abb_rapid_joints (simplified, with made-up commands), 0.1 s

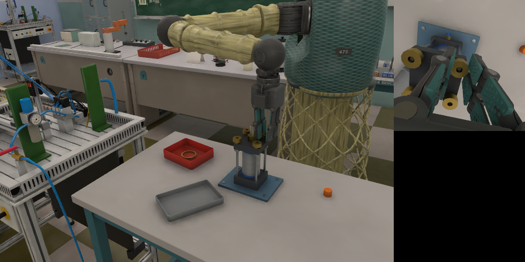R joints 91 58 87 111 -90 -88 78, 696 -284 177, -1 1 -100, 43 90 0, 22. Torso joints 676. Base. Camera 1600 -281 607, -88 -21 -43, -21 98 -5
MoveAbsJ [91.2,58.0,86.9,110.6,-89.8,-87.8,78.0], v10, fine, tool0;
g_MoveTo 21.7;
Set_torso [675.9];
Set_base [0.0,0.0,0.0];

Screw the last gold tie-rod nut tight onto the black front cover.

MoveAbsJ [90.7,58.0,87.2,110.7,-90.0,-87.6,108.7], v20, fine, tool0;
g_MoveTo 10.2;
Set_torso [678.2];
